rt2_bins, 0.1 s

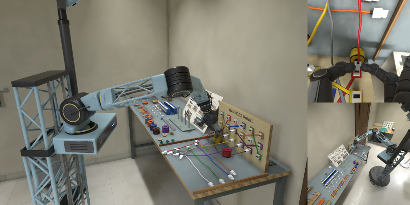R 784 434 72, 34 23 -91, -47 88 4, 11, tips 0 -20 157, 30 126 156, 0 14 160, -30 126 156. Base. Camera 555 -997 719, -12 95 -29, 99 11 -4

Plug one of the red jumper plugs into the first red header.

0 131 129 129 128 128 128 255 128 128 128 128 128 128 128 128 128 128 128 128 128 128 128
